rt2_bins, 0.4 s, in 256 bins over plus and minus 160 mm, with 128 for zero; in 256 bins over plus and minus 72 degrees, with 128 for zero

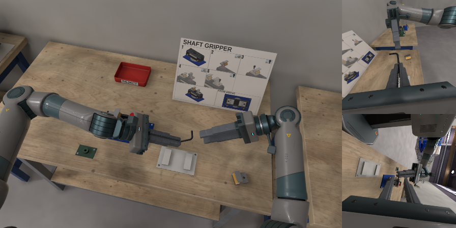R 645 -116 240, -48 77 -43, -22 36 90, 35. L 597 -33 197, 47 -76 -45, -85 -53 0, 6. Base. Camera 249 -193 941, 49 26 -83, 51 -86 3

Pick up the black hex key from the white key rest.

0 116 153 115 128 127 129 186 128 128 128 128 128 128 255 128 128 128
